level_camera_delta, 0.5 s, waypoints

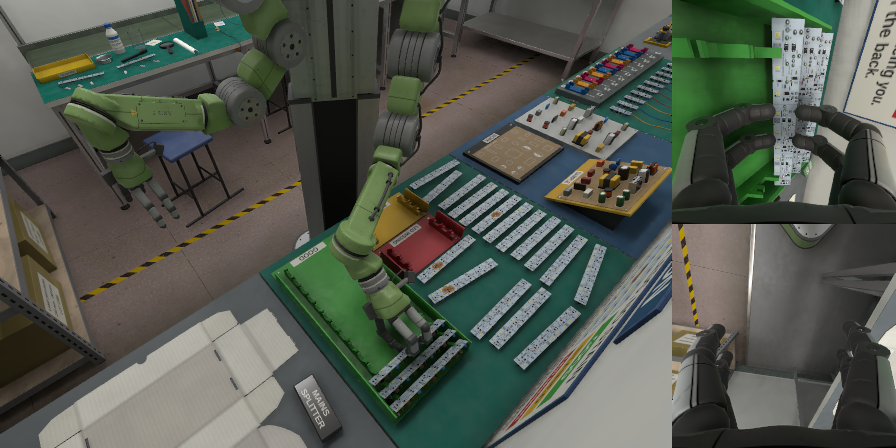R -478 583 607, 0 100 0, 78 0 -62, 126, tips 18 -74 147, 18 74 147, -18 74 147, -18 -74 147. L 128 707 291, 47 66 -58, 42 -75 -51, 19, tips 18 18 130, 18 -16 130, -18 -16 130, -18 17 130. Base. Camera 736, -3 74 67, 100 4 0

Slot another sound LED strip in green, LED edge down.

R500500500 L497497506500500500506t500504501i500497500m500496500r500504501 B500500500
